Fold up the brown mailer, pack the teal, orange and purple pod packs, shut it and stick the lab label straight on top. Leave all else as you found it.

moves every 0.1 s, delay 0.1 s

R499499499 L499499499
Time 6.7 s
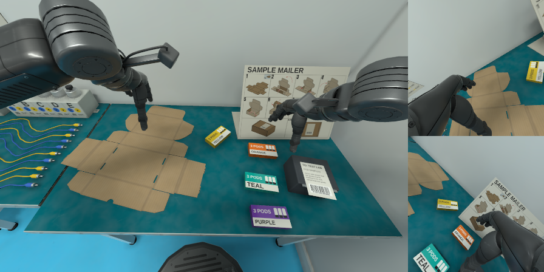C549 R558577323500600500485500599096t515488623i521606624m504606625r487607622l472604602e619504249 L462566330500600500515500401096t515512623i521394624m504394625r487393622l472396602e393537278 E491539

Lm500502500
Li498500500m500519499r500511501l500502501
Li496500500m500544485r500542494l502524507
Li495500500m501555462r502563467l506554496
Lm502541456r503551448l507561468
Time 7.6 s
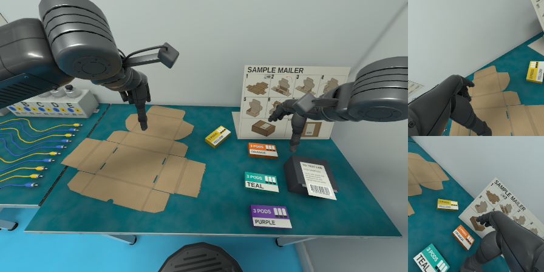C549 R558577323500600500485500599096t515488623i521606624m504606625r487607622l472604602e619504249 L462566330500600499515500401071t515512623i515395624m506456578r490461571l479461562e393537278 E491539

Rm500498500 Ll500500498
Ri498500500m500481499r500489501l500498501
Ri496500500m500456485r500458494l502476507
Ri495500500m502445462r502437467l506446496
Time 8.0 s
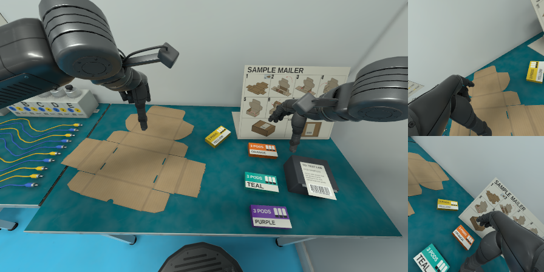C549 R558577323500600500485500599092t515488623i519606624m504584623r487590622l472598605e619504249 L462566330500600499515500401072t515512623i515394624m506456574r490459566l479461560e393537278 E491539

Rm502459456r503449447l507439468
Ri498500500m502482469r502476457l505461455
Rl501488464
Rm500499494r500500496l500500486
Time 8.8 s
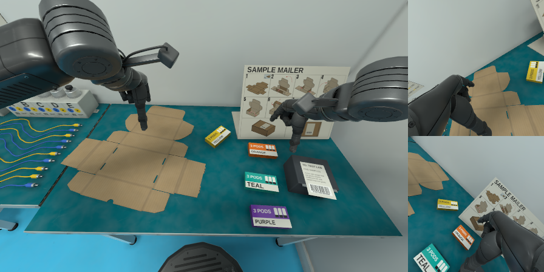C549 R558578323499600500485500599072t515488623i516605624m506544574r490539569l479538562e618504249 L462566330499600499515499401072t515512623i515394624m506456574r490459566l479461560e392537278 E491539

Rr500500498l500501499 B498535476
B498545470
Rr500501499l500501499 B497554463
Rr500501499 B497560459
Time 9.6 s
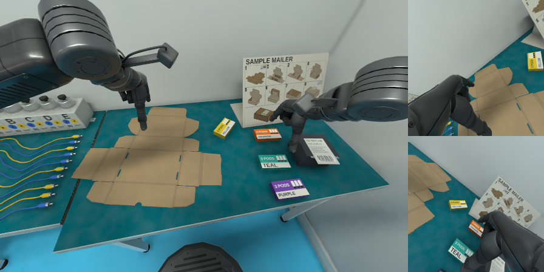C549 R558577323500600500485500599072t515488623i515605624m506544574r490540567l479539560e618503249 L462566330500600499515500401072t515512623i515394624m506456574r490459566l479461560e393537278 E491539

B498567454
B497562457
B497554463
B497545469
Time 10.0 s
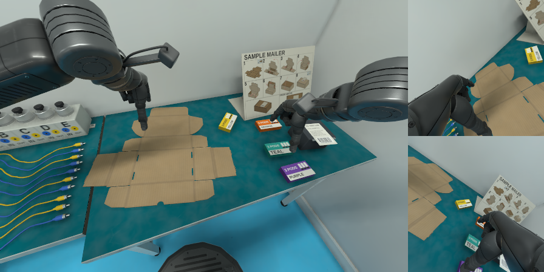C549 R559577323500600500485500599072t515488623i515605624m506544574r490540567l479539560e620504249 L462566330500600500515500401072t515512623i515394624m506456574r490459566l479461560e395537279 E491539

B498537475
B498526482
B499514491
hold
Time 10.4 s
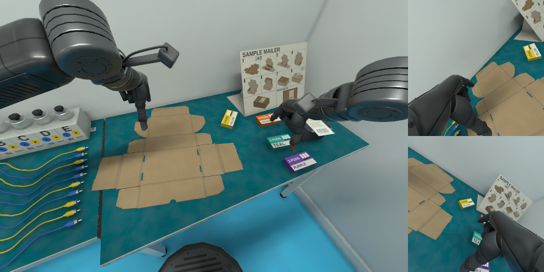C549 R559577323500600500485500599072t515488623i515605624m506544574r490540567l479539560e620504249 L462566330500600500515500401072t515512623i515394624m506456574r490459566l479461560e395537279 E491539

hold
hold
hold
R498498498
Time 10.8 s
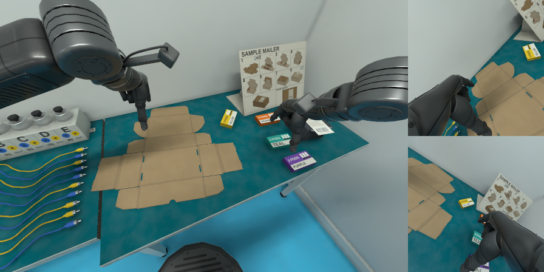C549 R558577323500600500485500599072t515488623i515605624m506544574r490540567l479539560e618504249 L462566330499600499515500401072t515512623i515394624m506456574r490459566l479461560e393537278 E491539

hold
hold
hold
E502502
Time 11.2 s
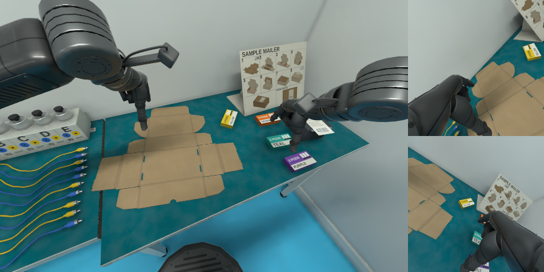C549 R558577323500600500485500599072t515488623i515605624m506544574r490540567l479539560e619504249 L462566330500600499515500401072t515512623i515394624m506456574r490459566l479461560e393537278 E491539

E515513
E532527
E541535
E533528
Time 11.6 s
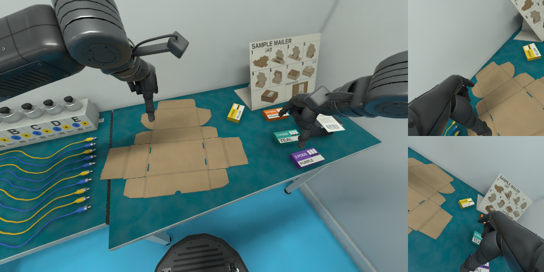C554 R567576318500600500494500600072t515488623i515605624m506544574r490540567l479539560e620502239 L471564334500600499506500400072t515512623i515394624m506456574r490459566l479461560e398535289 E496544

hold
hold
hold
hold
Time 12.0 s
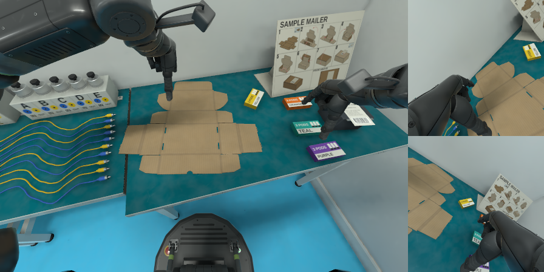C557 R572575314500600500500500600072t515488623i515605624m506544574r490540567l479539560e620501232 L478563336499600500500500400072t515512623i515394624m506456574r490459566l479461560e403534296 E500547

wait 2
R499498499 L499498499
R499492498e503499499 L499492498e503506502
R499483498501500500500e506494499 L499482497501500500500e507508503
R499474498e506486498 L500474497e510506502
R500470498e504481499 L500471498e512502500
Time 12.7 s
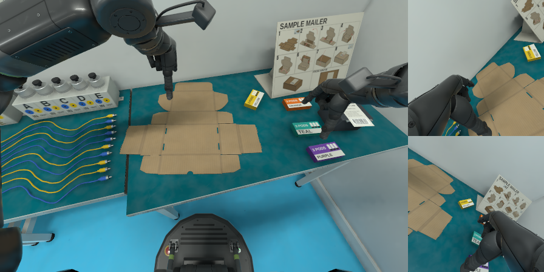C556 R572574316500600501500499600072t515488623i515605624m506544574r490540567l479539560e622502233 L478562338500600500500500400072t515512623i515394624m506456574r490459566l479461560e405540298 E500547

R500472499e502478500 L499473499e513501500
R499476500e501478502 L499477501e512501499
R499484501e500478505 L499485501e511503497
R499493501499500500500e501487505 L499494501e510510499
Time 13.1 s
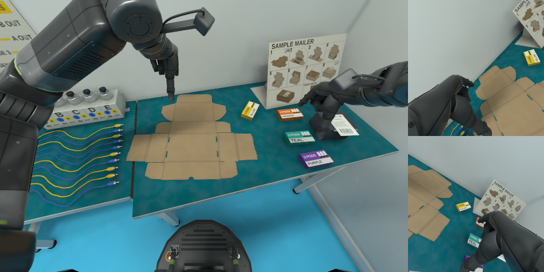C553 R572575322500600501500499600072t515488623i515605624m506544574r490540567l479539560e623505240 L478564344500600500500500400072t515512623i515394624m506456574r490459566l479461560e409551304 E500547

Re501496504 L499500500e507510500
hold
L499498500500500500500
hold
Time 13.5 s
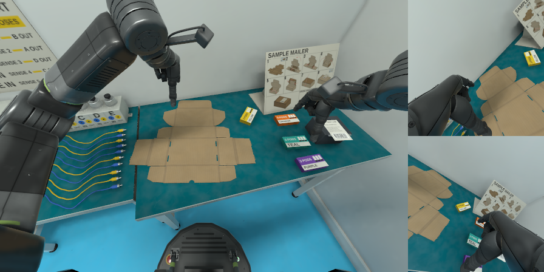C552 R572578324500600499501501600072t515488623i515605624m506544574r490540567l479539560e623507242 L478567346499600500500500400072t515512623i515394624m506456574r490459566l479461560e411557306 E500547

hold
hold
R500499499
R501500498500501501500
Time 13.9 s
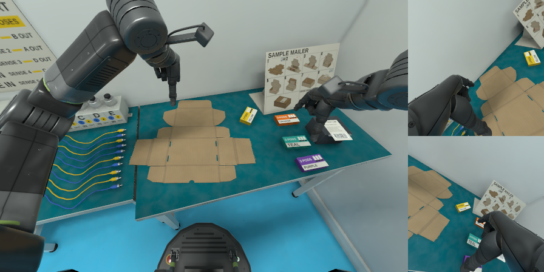C552 R572578324500600500500500600072t515488623i515605624m506544574r490540567l479539560e623507242 L478567346499600500500500400072t515512623i515394624m506456574r490459566l479461560e411557306 E500547

R502502498500502501500
R504504497500503502500e501502496
R505506496499503503500e502502495
R506507495499504504500e503503494
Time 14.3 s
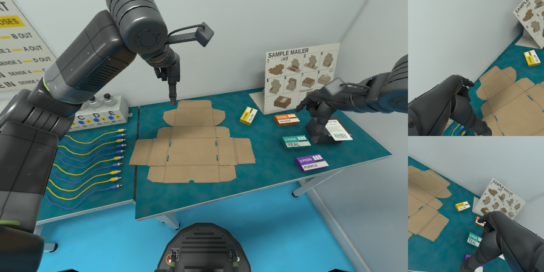C553 R574580323497600499504501600072t515488623i515605624m506544574r490540567l479539560e624508240 L478567346499600500500499400072t515512623i515394624m506456574r490459566l479461560e411557306 E500547

R507508494499505504500e504505494
R508511493498506505500e504506493
R508513493498506506500e505508492
R508514492498507507500e506509491
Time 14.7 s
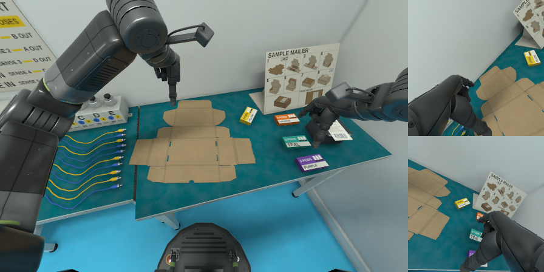C553 R577584321490599497511504599072t515488623i515605624m506544574r490540567l479539560e625511238 L478566346499600500500500400072t515512623i515394624m506456574r490459566l479461560e411557306 E500547

R508515491498508507500e506509491
R508517490497508508500e506510491
R506519488497508509500e507512490
R505521487497508510500e507513490
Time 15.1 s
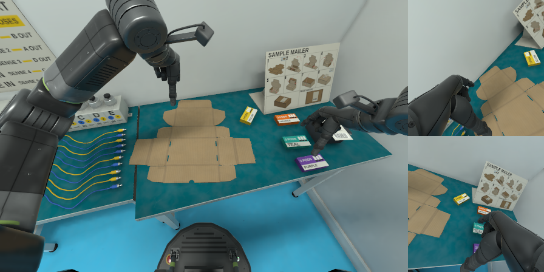C553 R580591317478598496520509597072t515488623i515605624m506544574r490540567l479539560e628515234 L478566346499600500500500400072t515512623i515394624m506456574r490459566l479461560e411557306 E500547

R503522486496509511500
R501524485495509512500
R498525484495509512500e508519491
R495526483495509513500e508520490
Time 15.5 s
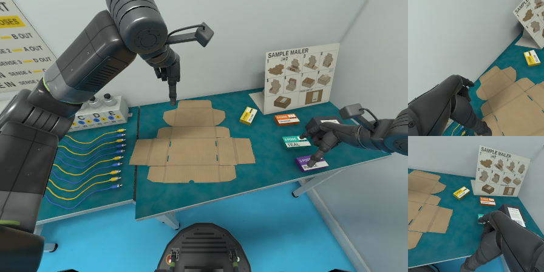C552 R580601312462592494530518594072t515488623i515605624m506544574r490540567l479539560e631521231 L478567346499600500500500400072t515512623i515394624m506456574r490459566l479461560e411557306 E500547

R492526482495509514500e507520491
R489527480494509515500e506520493
R485527479494508515500e506521494
R481527478493508516500e506523495
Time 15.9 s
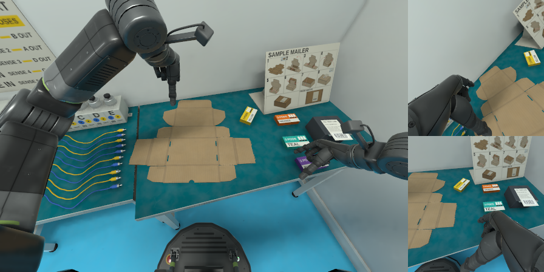C552 R576611304444582493536532588072t515488623i515605624m506544574r490540567l479539560e633529227 L478566346499600500500500400072t515512623i515394624m506456574r490459566l479461560e411557306 E500547

R478526478493508516500e505525497
R474524477492507517500e505524498
R470523475491506517500e505523500
R467521474490506517500e504524502
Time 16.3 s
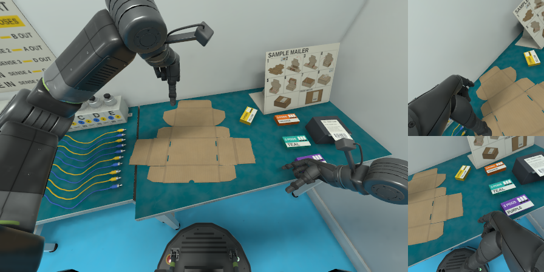C552 R565621296426567491534549580072t515488623i515605624m506544574r490540567l479539560e635538227 L478566346499600500500500400072t515512623i515394624m506456574r490459566l479461560e411557306 E500547

R466519473490506517500e503523503
R464516472489505517500e502524504
R463514471489504517500e502523506
R461511470488503517500e502523509
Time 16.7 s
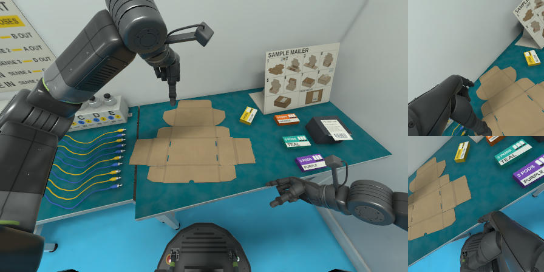C553 R551627285412546489526567570072t515488623i515605624m506544574r490540567l479539560e636547228 L478566346499600500500500400072t515512623i515394624m506456574r490459566l479461560e411557306 E500547

R461508468488503517500e500520511
R466504485497499513500
R473497521517492508500
R478492549534486503500e496528531
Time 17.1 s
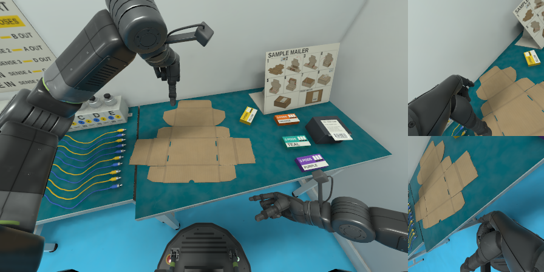C552 R538628281405529486512572569072t515488623i515605624m506544574r490540567l479539560e636557234 L478566346499600500500500400072t515512623i515394624m506456574r490459566l479461560e411557306 E500547

R483494550536481495500e494523533
R488500537531479486500e494518527
R492505527526479480500e494518520
R495505522523480479500e494517516
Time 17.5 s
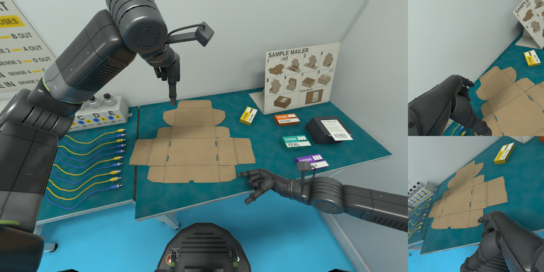C552 R533629296416549478496536593072t515488623i515605624m506544574r490540567l479539560e634565244 L478567346499600500500500400072t515512623i515394624m506456574r490459566l479461560e411557306 E500547

R496503521522480481500e493516516
R495501520520479483500e493517515
R495500518519478484500e492519514
R495497516518478485500e492518512
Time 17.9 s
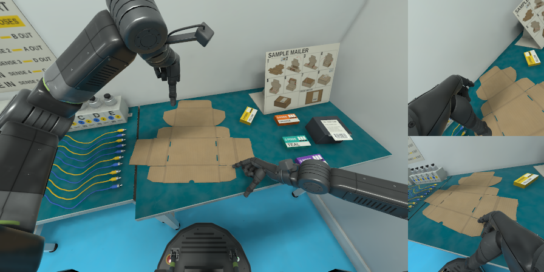C553 R532631304437573474475513596072t515488623i515605624m506544574r490540567l479539560e631572251 L478567346499600500500500400072t515512623i515394624m506456574r490459566l479461560e411557306 E500547

R496496514517479486500e491518511
R496494512516479487500e491517511
R497494510515479489500e491517510
R498492510514479490500e491516509
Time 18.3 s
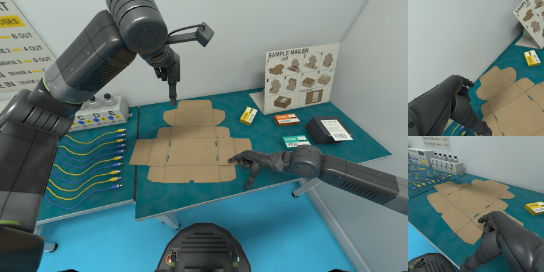C553 R532630309459588476449500586072t515488623i515605624m506544574r490540567l479539560e628578255 L478566346499600500500500400072t515512623i515394624m506456574r490459566l479461560e411557306 E500547

R498491509513479492500e490516508
R498490508512480493500e490515507
R499491506511480494500e491515506
R499490505511481495500e491514505
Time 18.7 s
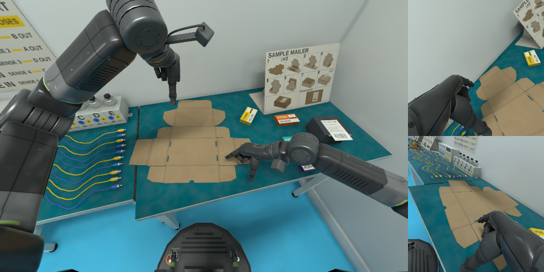C552 R533627313474595482428493569072t515488623i515605624m506544574r490540567l479539560e625585258 L478567346499600500500500400072t515512623i515394624m506456574r490459566l479461560e411557306 E500547

R499490504511482496500e492514504
R500490504510483497500e492512504
R500491502509483498500e492512503
R501490502509484499500e492511503
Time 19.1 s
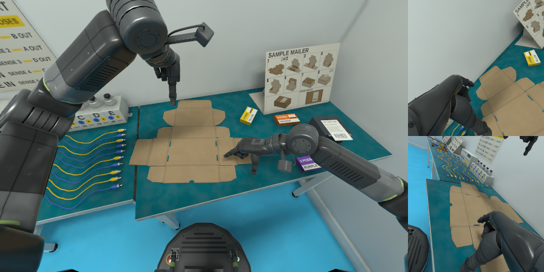C552 R533624315482598490413489548072t515488623i515605624m506544574r490540567l479539560e621589259 L478567346499600500500500400072t515512623i515394624m506456574r490459566l479461560e411557306 E500547

R501491502508486499500e493510502
R501492501507488499500e493509503
R500492501507489500500e494508502
R500493500506490500500e495508501 L499499499
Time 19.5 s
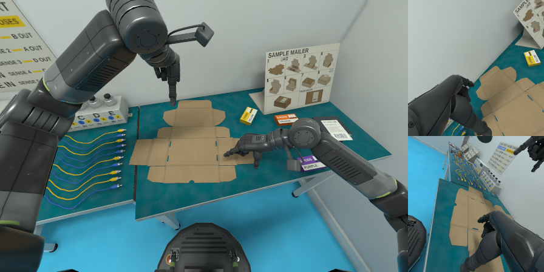C553 R534621316483599497406485531072t515488623i515605624m506544574r490540567l479539560e619593260 L478567346499600500500500400072t515512623i515394624m506456574r490459566l479461560e411557306 E500547

R500494501505491500500e495506502
R501494500504492500500e495505502
R500496500504494500500e497504501
R500496500503496500500e497504500
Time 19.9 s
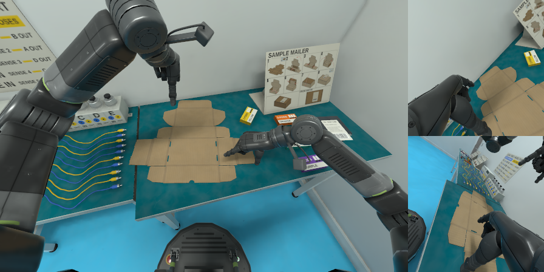C553 R534619317483599502403483520072t515488623i515605624m506544574r490540567l479539560e617595260 L478566346499600500500500400072t515512623i515394624m506456574r490459566l479461560e411557306 E500547

R500497499502497500500
hold
hold
hold
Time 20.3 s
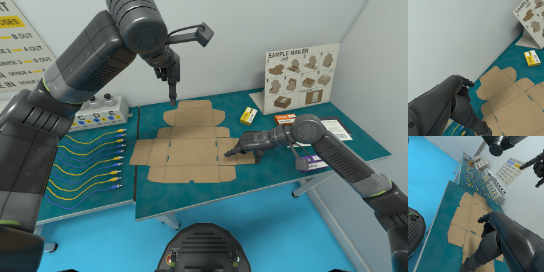C552 R534619317483599503403483517072t515488623i515605624m506544574r490540567l479539560e617596260 L478567346499600500500500400072t515512623i515394624m506456574r490459566l479461560e411557306 E500547

hold
hold
R499498499
hold
R499498499
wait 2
R499504499t500504501i500497501 L482502486501510499500t500496501i500503501e472504486
R499509499t500509501i500491501 L464506473502519498500t500491502i500509502e447511470
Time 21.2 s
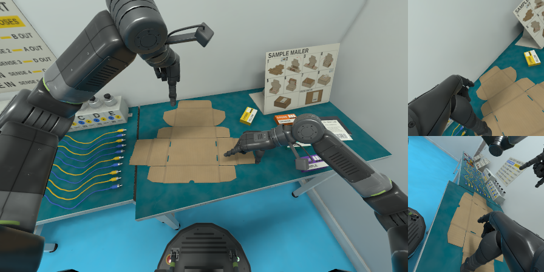C552 R534619317483598503403483517071t515489623i515605624m506544574r490540567l479539560e616596260 L477567345500600500496500400070t515511623i515395624m506456574r490459566l479461560e408557304 E500547

R498513498t500511501i500489501 L450508464503525498500t500489501i500511501
R497513498t500512500i500488499 L450508463503526497500t500488500i500512500
R499513499t500511495i500487490 L452508464502527497500t500490496i500511493
R500513500t500512489i500486484 L453509464502527497500t500490490i500512486
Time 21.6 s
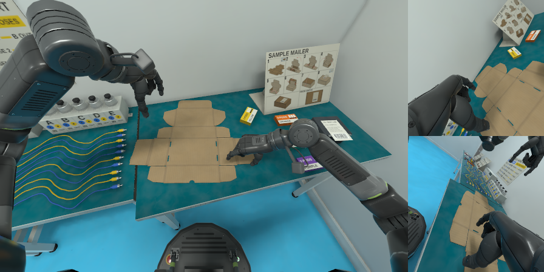C552 R534624317483599503403483517047t515504624i515588623m506544574r490540567l479539560e617598259 L459570332504600503463505407047t515497624i516411624m506456574r490459566l479461560e384564285 E500547

R500513500t501512484i501489485 L455514465502527498500t500488483i500511483
R499512499t501509487i501490492 L458521467503527498500i501510489
R499510499t501510492i501490497 L468534474503526498500t500489491i501510495
R499509499t501510497i501490499 L479545481503526497500t501489497i501510499
